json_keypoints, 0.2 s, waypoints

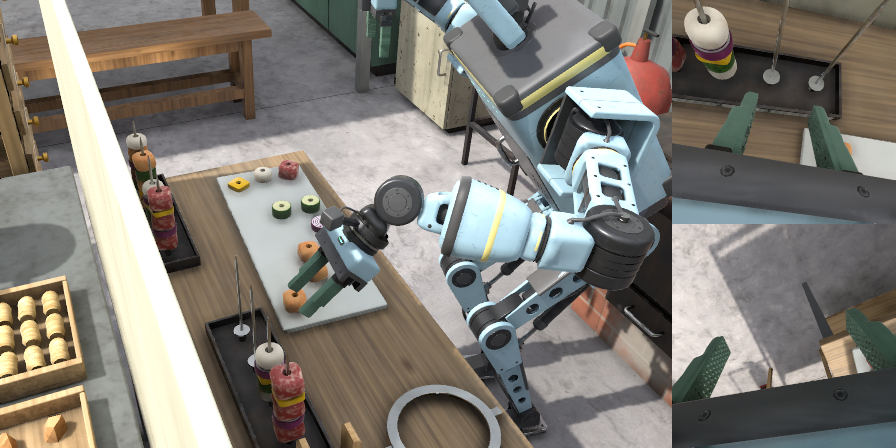R 364 -231 236, 0 0 -100, 0 100 0, 110. L 649 470 127, 71 10 -70, 14 -99 0, 49. Base. Camera 770 1260 848, -17 -79 -59, -98 20 2
{"right": {"points": [363.7, -231.4, 356.1, 363.5, -296.4, 236.1, 363.6, -166.4, 236.1]}, "left": {"points": [564.0, 458.1, 210.7, 653.5, 436.1, 126.6, 643.7, 504.4, 126.6]}, "base": [0.0, 0.0, 0.000]}

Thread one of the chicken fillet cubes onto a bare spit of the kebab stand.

{"right": {"points": [363.3, -231.2, 356.5, 363.3, -296.2, 236.5, 363.3, -166.2, 236.5]}, "left": {"points": [562.0, 410.0, 188.0, 650.2, 382.6, 103.9, 643.9, 451.4, 103.3]}, "base": [0.1, 0.0, 0.000]}
